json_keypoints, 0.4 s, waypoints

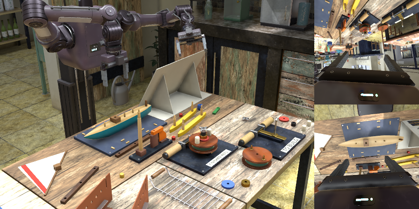R 415 -157 1081, 0 0 -100, 0 100 0, 110. L 550 216 1144, 63 -61 -48, 75 63 18, 110. Base. Camera 1602 -1200 1677, -61 67 -42, 75 66 -3
{"right": {"points": [415.2, -156.7, 1201.1, 414.9, -221.9, 1081.2, 414.9, -91.9, 1081.0]}, "left": {"points": [474.4, 289.5, 1200.9, 598.8, 256.9, 1155.2, 500.8, 174.7, 1132.0]}, "base": [0.0, 0.0, 0.000]}

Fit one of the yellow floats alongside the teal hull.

{"right": {"points": [414.6, -156.7, 1201.1, 414.5, -221.7, 1081.1, 414.5, -91.7, 1081.0]}, "left": {"points": [477.7, 274.0, 1204.5, 602.9, 237.3, 1164.5, 503.2, 159.1, 1135.4]}}
